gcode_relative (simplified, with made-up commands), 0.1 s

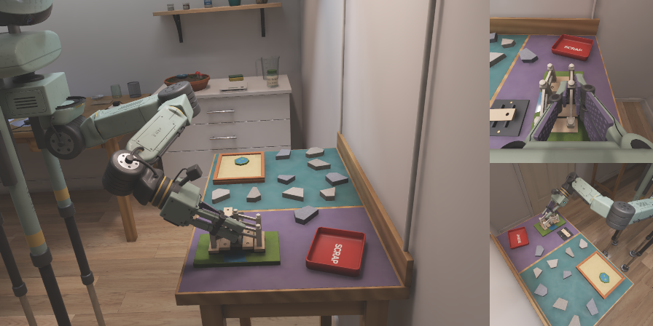R 645 -481 74, 82 -15 -55, -18 -98 0, 10. Base. Camera 594 -1176 517, 11 91 -40, 99 -15 -7

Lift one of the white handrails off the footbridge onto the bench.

G91 G1 X0.2 Y-0.3 Z8.0 A0.0 B0.0 C0.0 S0.0
